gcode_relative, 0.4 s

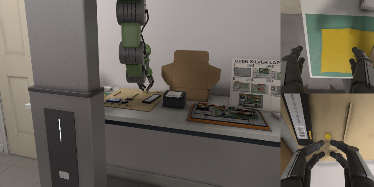R 561 -108 856, 23 -1 -97, 1 100 0, 13, tips 18 -14 146, 18 15 147, -18 14 146, -18 -14 146. L 406 386 935, 0 0 -100, 5 -100 0, 126, tips 18 74 147, 18 -74 147, -18 -74 147, -18 74 147. Base. Camera -844 -563 1220, 91 32 -26, 33 -94 1

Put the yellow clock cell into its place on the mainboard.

T1 G91 G1 X-0.3 Y-1.3 Z-0.7 A0.0 B0.0 C0.0 S12.6
